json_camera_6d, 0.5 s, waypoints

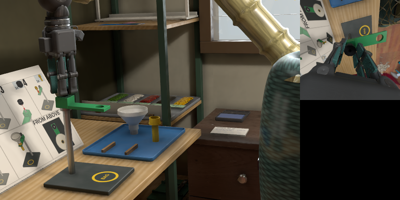R -224 -35 1181, 5 97 23, 62 15 -77, 31. Camera 487, -5 -97 -24
{"arm": {"position": [-0.224, -0.035, 1.181], "rotation": [0.781, -0.184, 0.596, 0.622, 0.149, -0.769], "gripper": 0.031}}

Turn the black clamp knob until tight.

{"arm": {"position": [-0.224, -0.034, 1.183], "rotation": [0.919, 0.036, -0.394, -0.390, 0.238, -0.889], "gripper": 0.000}}
